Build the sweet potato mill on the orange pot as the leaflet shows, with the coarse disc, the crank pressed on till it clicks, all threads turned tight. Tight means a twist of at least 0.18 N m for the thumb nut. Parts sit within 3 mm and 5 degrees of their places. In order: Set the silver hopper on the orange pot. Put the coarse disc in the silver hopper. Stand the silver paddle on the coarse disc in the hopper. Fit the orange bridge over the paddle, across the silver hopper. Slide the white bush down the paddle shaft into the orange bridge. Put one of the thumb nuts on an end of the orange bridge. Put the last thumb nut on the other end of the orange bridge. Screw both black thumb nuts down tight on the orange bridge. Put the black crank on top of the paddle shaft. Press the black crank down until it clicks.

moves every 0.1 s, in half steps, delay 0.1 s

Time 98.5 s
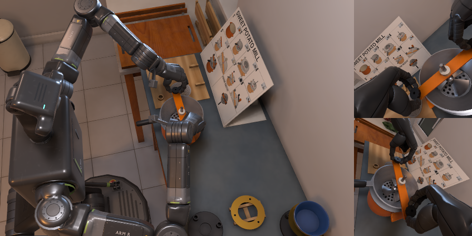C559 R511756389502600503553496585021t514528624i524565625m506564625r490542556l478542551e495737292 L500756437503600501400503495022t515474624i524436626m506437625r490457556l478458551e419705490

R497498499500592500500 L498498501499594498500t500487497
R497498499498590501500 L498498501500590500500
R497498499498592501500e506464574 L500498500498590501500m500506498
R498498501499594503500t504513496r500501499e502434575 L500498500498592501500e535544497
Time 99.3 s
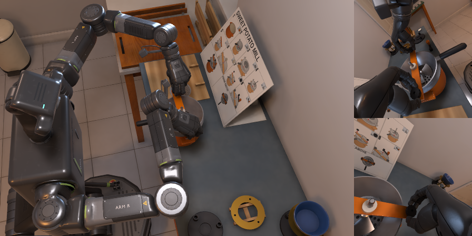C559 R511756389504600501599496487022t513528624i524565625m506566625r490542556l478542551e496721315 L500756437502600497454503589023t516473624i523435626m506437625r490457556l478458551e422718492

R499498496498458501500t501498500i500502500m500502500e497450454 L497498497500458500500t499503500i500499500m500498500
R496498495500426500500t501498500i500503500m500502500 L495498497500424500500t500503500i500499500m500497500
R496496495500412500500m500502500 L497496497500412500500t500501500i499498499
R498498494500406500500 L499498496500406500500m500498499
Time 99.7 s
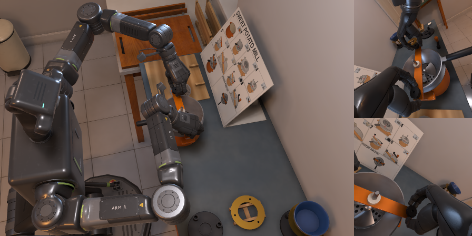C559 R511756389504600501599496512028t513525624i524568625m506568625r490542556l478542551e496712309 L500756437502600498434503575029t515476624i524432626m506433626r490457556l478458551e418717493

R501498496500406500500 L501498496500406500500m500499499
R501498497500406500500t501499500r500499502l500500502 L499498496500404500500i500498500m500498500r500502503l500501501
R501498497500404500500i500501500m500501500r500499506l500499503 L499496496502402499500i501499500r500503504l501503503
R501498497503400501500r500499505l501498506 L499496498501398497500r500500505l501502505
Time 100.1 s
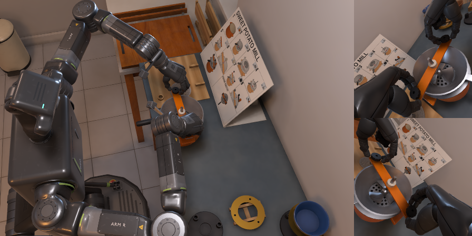C559 R511756389503600502572497570030t514524624i524569625m506569625r490541557l478541552e496718293 L500757437502600500402503520031t515476624i523430625m506431625r490458558l478459552e415715494

R501498496503400501500 L501496497501398497500r500501503l500501503
R501498497502402499500r500500502l500500503 L501498497500400500500l500500502
R499498498500400500500r500500502l500500502 L501498497500400500500r500500502l500500502e588464449
R500498500500398500500r500500502l500500502e510550554 L499498498500396500500r500500502
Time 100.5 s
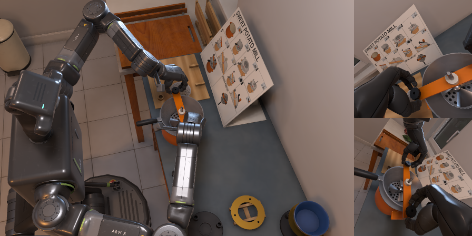C559 R512756389501600503513496599031t514524624i524570625m506570625r490540562l479540557e495725288 L500756437503600501411503454031t515476624i524430625m506431625r490460562l478461556e426711489

R497496499502396499500t501502500i500498500m500498500r500500503 L497498497501396502500t500498500i500501500m500502500r500500504l501500503e587454431
R497498499502406499500t501504500i500496500m500495500 L497498497501408502500t500500501i500504500m500505500e568446433
R497496499502428499500i500496500 L499496496503430501500t500501500e545440440
R496498499500478500500t500504500i500496500m500496500 L497496499503476501500t500501500i500504500m500504500l500500501e511456471
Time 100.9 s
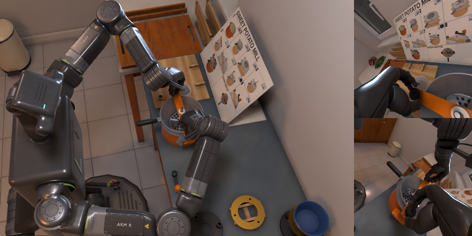C559 R512756389498600504449496586026t515526624i524567625m506567625r490540565l479540559e497731300 L500757437502600503457503410028t515476625i524433625m506434625r490460566l479461559e442702477

R496498499499528498500t500502500i499500500m500499500 L496496499501526502500t500495499i499500500m500501500
R497498497499572498500t500508498i499498499m500498499r500500499l500500499 L496496499498570501500t500490498i500501499m500503498r500500498l500500499e445502544
R497500497500596500500t501513497i499496499m500495498r500500497l500500497 L496498499498596501500t501487497i500503499m500504498r500500497l501500497
R497498499500606500500t502513496i499494498l501500497 L497498499500606500500
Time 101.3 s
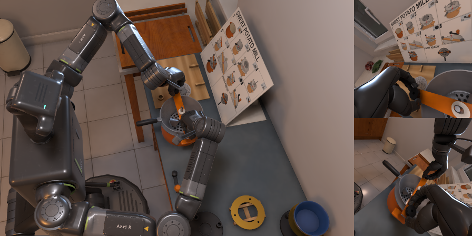C559 R512756389499600503471496596023t514528624i523566625m506565625r490540565l478540559e496731298 L500756437502600503439503421023t516473624i523435625m506435625r490460565l479461559e439697477

R497498499500606500500t503513497i499493499m500493498r500500497 L498498501500608500500t500489498i499504499m500506498r500500497l501500497
R498498501500604500500i499492498r500500497l501501498e497480484 L500498500499604498500t499489497i499505498r500500497
R498498501503602501500i499493498l500500498 L500498500499602498500l500500498
R498498501503598501500m500493497r500500497l500500498 L500498500499598498500t499488497i499506499m500507498r500500497l500500498
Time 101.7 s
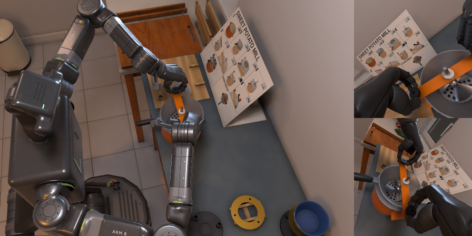C559 R511756389502600503540497592021t515528624i523565625m506565625r490540561l479540555e495726288 L500757437503600501402503481022t517472624i524435624m506436625r491460561l479461556e423705489

R497498499500596500500l500500498 L500496500499596498500l500500498
R497498499500592500500r500501497l500501498 L500496500497592499500
R498498501500590500500 L500498500498588501500t498487497r499499498l500499498
R497498499500590500500e504474581 L500498500500588500500
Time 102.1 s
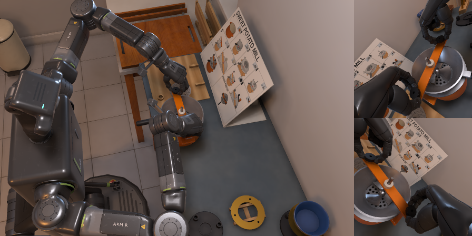C559 R511757389503600503587496550021t515528624i523564625m506564625r491541558l479541553e496723296 L500757437503600499410503544021t517472624i523435625m506436625r491460559l479461553e414712494

R497498499498592501500t503514496r499501499l500501498e499456585 L499498498500590500500e535532497
R498498501498588501500t502508498i500496499m500496499r500501499l500500499e491432581 L499498498498588501500t499492498i500503499m500504498e547540489
R498498501498578501500t500501500i500499500m500499500r500500501l500500501e484428573 L499498498498578501500t500499500i500501500m500501500r500500501l500500501
R499496498500552500500t500499500i500501500m500501500r500499501e480434547 L499498498498552501500t500501500i500499500m500499500e540516487
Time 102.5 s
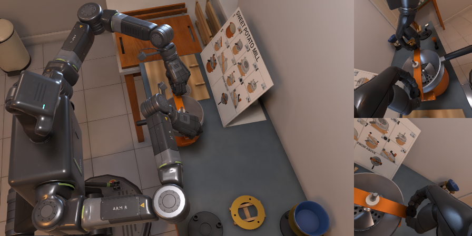C559 R511757389504600501600496499022t514528624i524564625m506564625r490542557l478541551e496715310 L500757437502600498444503583022t517472624i524435625m506436625r490459557l479460552e419717493

R499496496500504500500t501499500i500502500m500501500l500500501e490456501 L499498496500504500500t499502500i500499500m500499500
R499498496498458501500t501498500i500503500m500502500e499482460 L496498495501458502500t499502500i500498500m500498500
R496498495498426501500t501498500i500503500m500503500 L496496495502424499500t500503500i500498500m500497500
R496498495501412502500t501498500 L497496497500412500500t500502500i499498500
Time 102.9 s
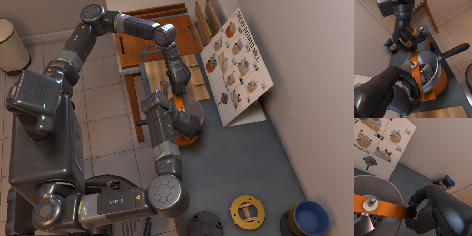C559 R511756389504600500600496497027t514525624i524567625m506567625r490541558l478541553e494706312 L500757437502600497446503584027t516474624i524432625m506433626r490459558l478460553e421719493

R499498496500406500500m500502500r500500502l500500501 L497498497500406500500m500498500
R501498497500406500500t501500500i500501500r500499503l501498503 L499496496500406500500t499501500i500499500m500498500r500501503l500500502
R501498497500406500500m500501500r500500505l500499503 L499498496500406500500r500502503
R499498496503404501500i500501500r500500504 L499498498499404498500r500500505l501502503
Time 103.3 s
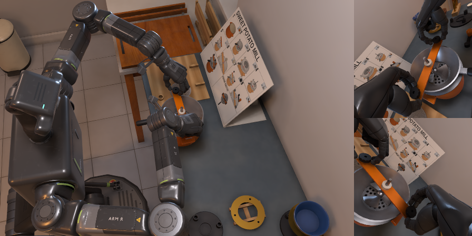C559 R511757389503600502582497556030t515523624i524569625m506569625r490540560l478540555e495710297 L500757437503600499407503536031t516476624i523431625m506431625r490460560l478460554e414717494

R499498496503406501500r500501503l500500502 L499498498499404498500t499500500l501502503
R501498497502406499500r500500502 L501496496500404500500r500499503l501501503
R501498497502406499500r500500502l501500502 L501496496500404500500r500500502
R501498497502406499500r500500502 L501496497502404499500r500500502e584466455
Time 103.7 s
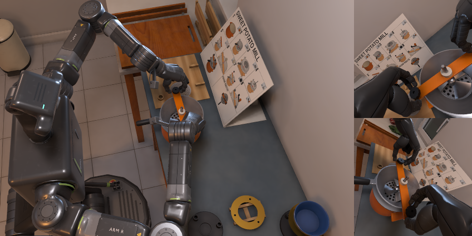C559 R511756389501600503532496595031t515524624i524569625m506570625r490540564l478540557e494718287 L500757437503600501404503473031t515476624i524431625m506430625r490460564l479462558e422713492

R499498498500398500500l500500502e512566549 L499498498502398499500l500500501
R497498499499392498500t500501500m500499500l500499502 L499498496501392502500t500498500i500501500m500501500l500499501e592458433
R497500499500400500500t500505500i500497500m500495500 L497498497501402502500t500495500i500505500m500505500e575448433
R497496499502422499500 L497496499503422501500t500495500e551440439
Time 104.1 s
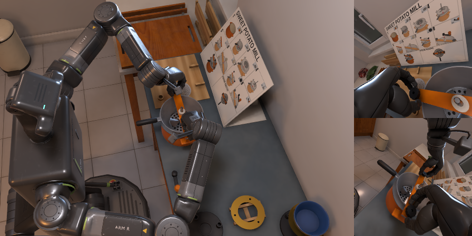C559 R512757389498600503465496593030t515524624i524569625m506569625r490540566l478539559e496729295 L500757437502600502443503418030t515475624i524431625m506431625r490460566l479461559e438707482

R496498499502466499500t500505500i500497500m500496500 L496496499503466501500t500499500i500500499m500501500e518450465
R496498499499518498500t500499500i500496500m500499500 L497496499501516502500t501495499i500500499m500500499r500500499
R497498497499564498500t500505499i500499500m500498499l500500499 L497496499498562501500t502490497i499503499m500503498r500500497l500500498e453496535
R497498497499592498500t501511497i499498499m500495498r500500497l501501498 L496500499498592501500t501489497m500504498l501500497
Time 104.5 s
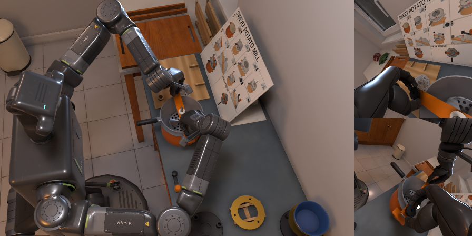C559 R511757389498600503453496588024t515526625i524565625m506565626r490540566l478539560e497729301 L500756437501600504454504411025t515473624i524434625m506434625r490460565l479461559e443698475

R497498499500604500500t502516496i499496499m500493498l501500497 L496498501500606500500r500500497
R498498501500604500500t502512497m500494498r500500497l501501497 L498498501500606500500t499490497i500504499m500504499r500500497l501499498
R498498501503600501500t502512497i499495499m499493498r500500497e494468477 L498498501500602500500t499489497i500505499r500500497l501500498
R498498501503600501500m499493497r500500497l500500498e499480496 L500498500499600498500r500500497l500500498
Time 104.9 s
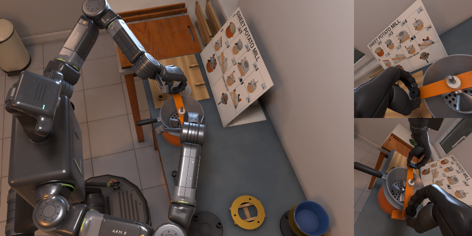C559 R511757389501600503519497598022t515529624i524566625m507565625r490540563l479540556e495725289 L500757437502600502409503460022t517471624i524434625m506434625r490460562l479460556e428703486

R498498501503600501500t502513496r500500497l500500498 L500498500499600498500t498488497i499506499m500506498r500500497l500500498
R498498501500598500500r500500497l500500498 L500496500499598498500l500500498
R500496500500594500500 L500496500497594499500
R500496500500592500500m500494498r500501497l500501498 L501498502498592501500r500499498l500499498
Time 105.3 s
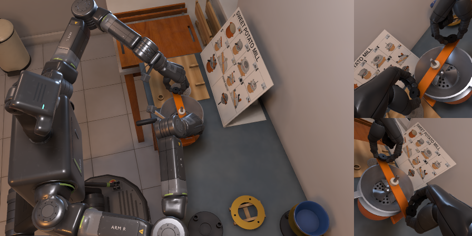C559 R511757389502600503570496571021t515528624i523565625m506564625r490540560l479540554e495720291 L500757437503600501402503518022t516471624i524435625m506434625r490460559l479460553e415711493

R500496500500594500500e504470581 L500498500498592501500
R498498501498594501500 L502496499500592500500e533532497
R498498501498590501500t501509498i500497499m500496498e492452589 L502496499499590498500t499491498i499504499m500504499e546544491
R498498501498578501500t500503500i500499500m500499500r500500501e486438578 L501498497497580499500t500497500i500501500m500501500
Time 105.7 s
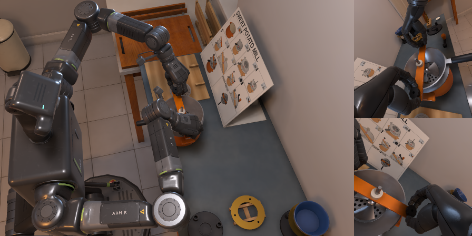C559 R511757389504600501600496509021t515528624i523565625m506565625r491541557l479541552e496715305 L500757437502600498436502577022t516471624i524435625m506435625r490459557l478459551e416715494

R499496498498564501500t501499500i500501500m500501500l500500501e481436561 L499498498498564501500t500501500i500499500m500499500r500500501l500500501
R499496496498538501500t501499500i500502500m500501500 L499498496500538500500t499501500i500499500m500498500
Rt502498500i500503500m500501500 Lt499502500i500498500m500498500
R497498497501504502500t501498500i500503500m500502500 Lt499502500i500498500m500497500
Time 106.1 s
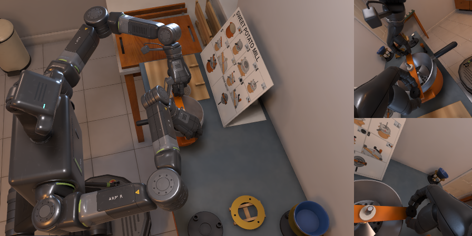C559 R511757389504600499596496473026t514526624i523567625m506566625r491541558l478541553e494705317 L500757437502600497468504595025t516473624i524433625m506433625r490459558l478459552e424720491

Rt501499500i500501500 L497496497m500499500
Rm500503500
R499498496498486501500i500501500r500499504l501498503 L499496498501484502500t500501500r500500502l500500501
R499498496498464501500t500499500l500499504 L499496496501462502500i500499500m500499500
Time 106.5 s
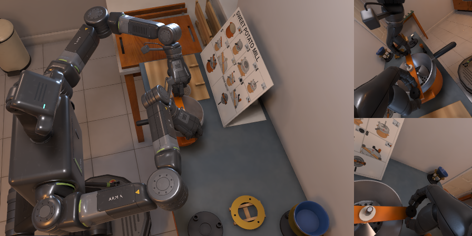C559 R511757389503600500596497473029t515525624i523568625m506569625r491541558l478541553e494705317 L500757437501600497468503595029t516475624i524431625m506431625r490459558l478459552e425720491

R498498494500438500500e506502441 L498496494501436502500t499501500r499499504l501502503
R498498494500418500500m501500500r500500502l500500503 L496498495500416500500r500500504l501502504
R498498494500408500500r500500502e504514410 L496496495500406500500r500500504l500501503
R499498496502404499500 L497496497500404500500t500501500l500500502
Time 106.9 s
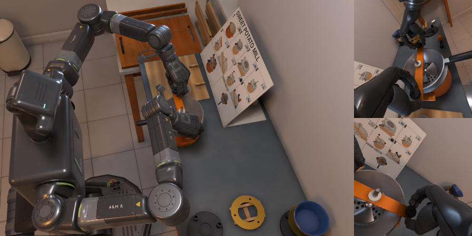C559 R511757389503600500598497517031t514524624i523570625m506570626r491540563l478539558e495706307 L500757437502600498429502570030t515476624i524430625m506430625r490459563l479461556e418719494

R499498498502404499500r499500502l500500501 L499496496500404500500r500500502l500500502
R499500498501406502500r499500502e494518432 L499500498502406499500r500500502
R499498498501406502500 L501498497501406497500l500500502
R501498497503408501500r500500501l501500501 L501496497501406497500
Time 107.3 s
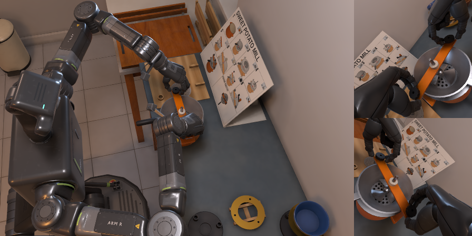C559 R511757389502600501568498573031t514524624i523570625m507570626r490540565l478539559e494711292 L500757437502600500401502514031t515476624i524430625m506430625r490459565l478461558e416716494

R501498497502406499500 L499496496500404500500
R501498497502408499500 L499498496500406500500
R499496498502406499500e511572526 L499498498500406500500r500501500e581470452
R497498499502400499500e515590556 L499500498503400501500
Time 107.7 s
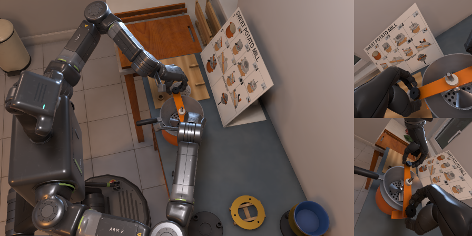C559 R512757389500600503512497599031t514524624i523570625m507570626r490540566l479539560e494718287 L500756436503600501412503452031t515476624i524430625m506430625r490459566l478461560e428712489

R497500499500394500500t501503500i500499500m500497500 L499498496503394501500t500497500i500503500m500502500e588452430
R499500498500406500500t501505500i500496500m500494500 L499498496503408501500t500495500i500505500m500504500e568444433
R497496499502432499500 L499494498501432502500t500495500i500505500e543446446
R495498497502482499500t500504500i500496500 L496498499501480502500t500499500i500501500m500501500
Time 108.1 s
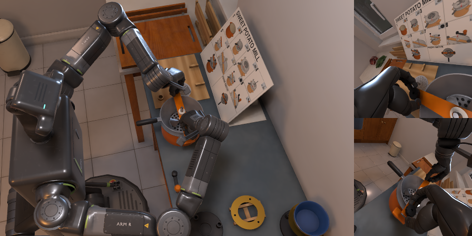C559 R512757389497600503449496586025t515527624i524567625m507566626r490540566l479539560e497729300 L500756436501600504459504409025t515474625i524434625m506433625r490460566l478461560e443703477

R495498497499532498500t500502499i500501500m500498499 L496498499500530500500t501495498i500501499m500501499l501500499e477490514
R497498497497574499500t500508498i500499499m500496498r500500499l500500499 L496498499500574500500t502489497i499504499m500504499r500500497l501500497
R497498497497598499500t501513497i499496499m499493497r500500497l500500497 L496498499498598501500t501486496i499506498m500505498
R497498499500606500500t502514497i499494499m499492497 L497496499500606500500r500500497l501500497e412530565
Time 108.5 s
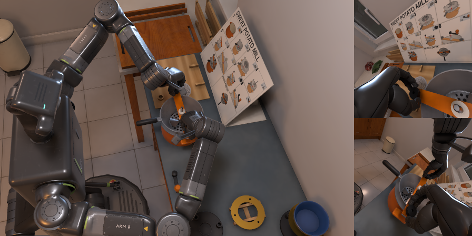C559 R511757389499600502473497596023t514528624i524567625m507566626r490540565l479539559e496729297 L500757436501600503438503422022t516471624i524435625m506434625r490460564l479461558e440700478

R497496499502602499500m499491497r500500497l501500497 L497498499500604500500t499488497i499507498m500506498r500500497l501500498
R497496499502600499500i499494499r500500497l501501498e496474482 L497496499500602500500r500500497l501500498
R497498499502600499500t502513496l501501498 L500496500497600499500r500500497l500500498
R500498500500598500500r500500497l500500498 L500496500497598499500r500500497l500500498
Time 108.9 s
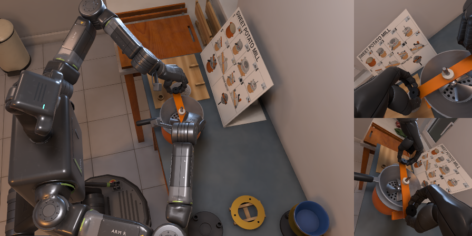C559 R511757389501600503541497591021t515529624i523566625m506565625r490540561l479540556e495724288 L500757436502600502402502480022t516471624i524435625m506434625r491460561l480461555e424707489

R500498500500596500500 L500496500497596499500e454526520
R500498500500594500500r500501497l500500498 L499498498497594499500r500499498l500499498
R499498498500594500500 L499496498497592499500
R499498498500594500500 L501496497497594499500
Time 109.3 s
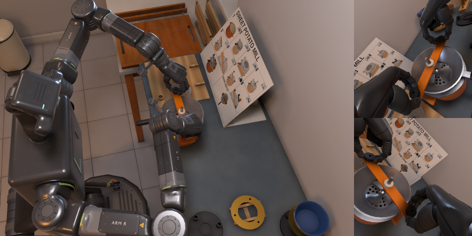C559 R511757389502600502588497548021t515528624i523565625m506564625r490540558l479540553e496719295 L500757437502600499410502543022t516471624i524435625m506434625r491460558l479460552e414712494

R499498498500594500500t502514496r500501499l500501498e498466587 L501496497500594500500t499488496r499499499l500499499e537542492
R497498499500588500500t501507498i500498499m500496499l500500499e490448584 L501496497499588498500t499494498i500503499m500503499r500499500
R497496499498576501500t501500500i500501500m500499500r500500501l500500501e485438575 L499496496499576498500t500499500i500499500m500499500r500500501l500500501
R497496497498542501500t500499500m500501500r500499501e483442544 L499496496t500501500r500501501l500501501e528512490
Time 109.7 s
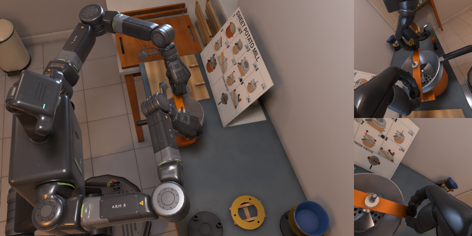C559 R511757389503600501600497496022t515528624i523565625m506564625r490541557l478541552e496712311 L500757437501600497445503584022t516472624i524435625m506435625r490459557l479459551e420719493

R497496497498492501500t500499500i500502500m500502500 L499496496500494500500t500501500i500498500m500498500
R498498494500448500500t500498500i500502500m500502499e501486451 L497500497501448502500t500501500i500498500m500497500
R498498494501420502500t501498500i500503500m500503500 L497498497502420499500t500501500i500498500
R499498496502408499500i500502500m500502500 L497496497502408499500m500499500
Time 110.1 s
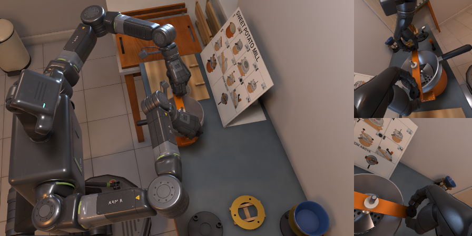C559 R511757389503600500600497499027t514525624i523568625m506567625r490540558l478540553e494705312 L500757437501600497443503582027t516474624i524433625m506432625r490460558l478460552e421720493

R499500496502404499500t500499500m500502500 L497498497502404499500t500501500i500499500r500500501l501500501
R499498498502404499500t500499500r500500502l500500502 L499498496500404500500t499502500i500499500r500500502l500500503
R499498498501406502500r500500506l500500503 L499498496499406498500i500499500m500499500r500499505l500501503
R499498498501406502500l500500503 L499496498499406498500
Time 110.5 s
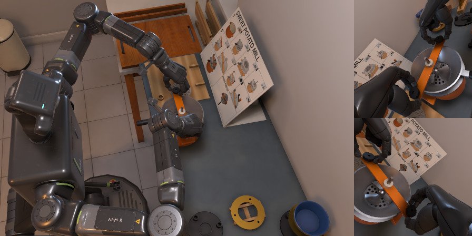C559 R511757389503600502580497560030t515524624i523569625m506570625r490540559l478540554e495710295 L500757436502600499405502531029t516475624i524431625m506431625r490460560l478460554e415718494

R499498498503406501500i500501500l500500503 L499496498500404500500i500499500r500499503l500500502
R501498497502406499500r500500502 L501496497500404500500r500500502l501500502
R501498497502404499500r500500502 L501498496502404499500r500500502
R501498497502402499500l501499502e511562526 L499498496502402499500l500500502e590468453
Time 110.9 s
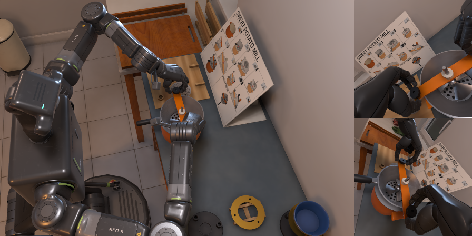C559 R511757389501600503528497596031t515524624i523570625m506570625r490540565l478540558e494717287 L500756437503600501406503467031t515476624i524430625m506430625r490459564l479461557e424714491

R499498498502398499500e513570552 L499498496503398501500r500500502l500500502e592458440
R497498499500394500500t500502500i500498500m501497500 L499498496501394502500t500498500i500501500m500502500l500500502e585438427
R497498499502406499500t500505500i500496500m501495500 L499496496501406502500t500496500i500504500m500504500e566434432
R496496499502430499500m500495500 L497496499503430501500t500496500e542434442
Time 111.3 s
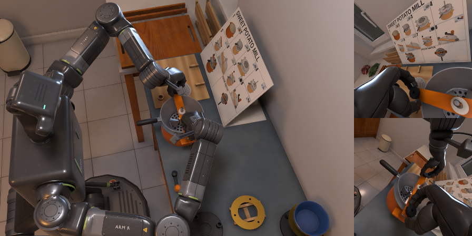C559 R512757389498600503461497592029t515525624i523569625m506568625r490540566l479539559e496729296 L500757436502600503447503415029t515475624i524431625m506431625r490459566l479461559e440707480

R495498497500482500500t500504500i500496500 L496496499503482501500t500496500i500504500m500504500e507458477
R496498499499532498500t500502499i501500500 L496496499500532500500t500499500i499500500m501500500
R497498497499574498500t501508498i500498499m500496498r500500498l500500499 L496498499498572501500t501493498i499502499m500502499r500500498l500500499e444504546
R497498497499594498500t501510498i499497499m500495498r500500497l500500497 L497498499498594501500t501488497i499505499m500504498r500500497l501500497
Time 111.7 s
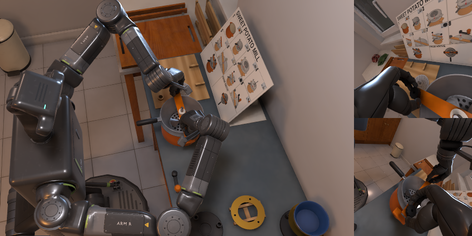C559 R512757389498600503457497590024t515527624i524566625m506565626r490540566l479539559e497729300 L500757436501600503451503413025t515473624i524433625m506433625r490459566l479461560e443698475

R497498499500602500500t502510498m500495498l501500497 L497498499500602500500t501488496i499506498m499505498
R497498499500600500500t502511497i499496499m500494498r500500497 L497496499500602500500t500488497i499508498m500506498r500500497l501499497
R498498501502600499500t502512497i500495499r500500497l501501498e495470479 L497498499499600498500r499500497l501500497
R498498501502600499500l500500498 L499496498497600499500t499490497l500500498
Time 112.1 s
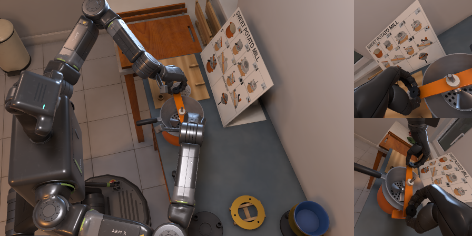C559 R511757389501600502523498597022t515529624i523566625m506565625r491540562l479539556e495724288 L500757436502600502407502463022t516470624i523433625m506434624r491459562l479460556e428704487

R498496501502600499500r500500497l500500498 L499496498497598499500t499489497r500500497l500500498
R498496501500596500500i499496499l500500498 L499496498500596500500
R498498501500594500500r499500497l500501498 L499496498499594498500t501488497i500506499r500499497l500499498
R498498501500592500500 L499498498499592498500
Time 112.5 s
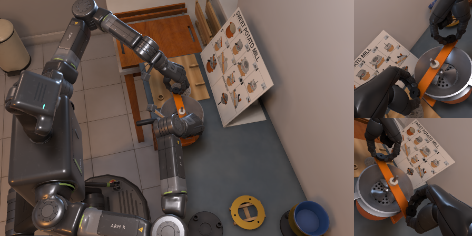C559 R511757389503600502578497563022t514528624i524565625m506565625r491540559l479540553e495718292 L500757437502600499404502528022t515471624i523434625m506434624r490459559l479460554e415711493

R497496499500594500500 L499496498499592498500
R497496499500596500500r500501499l500501499e499476591 L499496498500594500500r500499498l500499499e536534494
R497498499498590501500t502507498i500498499m500496498e492462589 L499496496500590500500t500493498i499503499m500503499r500499499
R497498499498578501500t500501500i500499500m500499500r500500501l500500501e486448578 L498498494497580499500t500499500i500501500m500501500r500500501l500500501e552530485
